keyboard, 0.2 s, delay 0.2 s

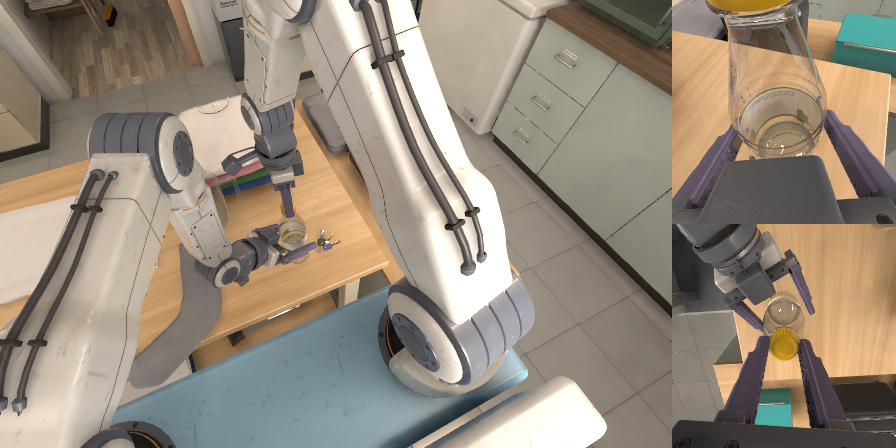R -102 584 434, 1 100 0, -27 0 96, 30. L -94 724 442, 53 57 63, 76 0 -64, 80. Camera 1661, 0 83 55, 100 0 0

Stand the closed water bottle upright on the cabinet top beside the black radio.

R> d5 r10 w2 e1 x30 L> a19 r16 s22
